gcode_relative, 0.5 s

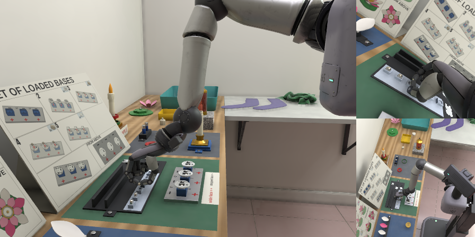R 501 -76 23, 9 27 -96, 99 -10 7, 0, tips 15 30 90, 16 44 92, 5 37 54, -8 35 49. Base. Camera 304 532 353, 16 -96 -25, -99 -16 -1

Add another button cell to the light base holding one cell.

G91 G1 X-10.5 Y-5.4 Z14.6 A-0.1 B1.0 C-18.3 S0.0
